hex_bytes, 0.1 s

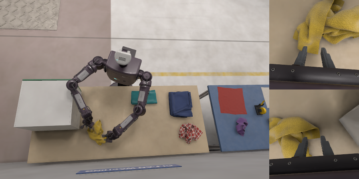R -289 1766 193, -11 94 -33, -87 7 48, 33. L -113 1796 94, -47 88 -4, 5 7 100, 35. Base. Camera 2686, 10 94 33, 99 -10 0

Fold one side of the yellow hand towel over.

800800800800800800B3080C7FA807800800800AE1800800800
